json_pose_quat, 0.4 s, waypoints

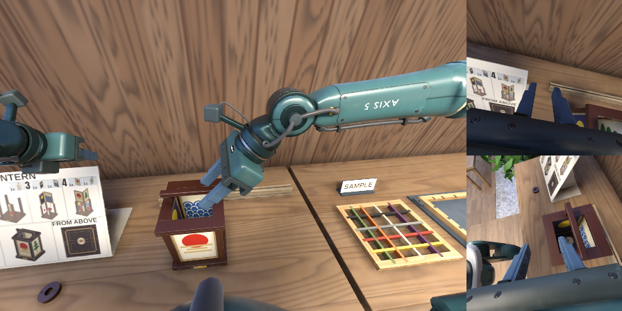R 348 16 348, 1 65 -76, 100 -2 -1, 49. L 482 311 356, 70 0 -71, 0 -100 0, 28. Base. Camera 115 -10 608, 79 -9 -60, -11 -99 0
{"right": {"position": [0.348, 0.016, 0.348], "rotation": [0.245, -0.673, -0.655, -0.243], "gripper": 0.049}, "left": {"position": [0.482, 0.311, 0.356], "rotation": [0.001, -0.926, 0.000, -0.378], "gripper": 0.028}, "base": [0.000, 0.000, 0.000]}

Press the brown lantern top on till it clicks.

{"right": {"position": [0.326, -0.002, 0.356], "rotation": [0.246, -0.672, -0.655, -0.243]}, "left": {"rotation": [0.004, -0.928, 0.000, -0.373]}, "base": [0.000, 0.000, 0.001]}
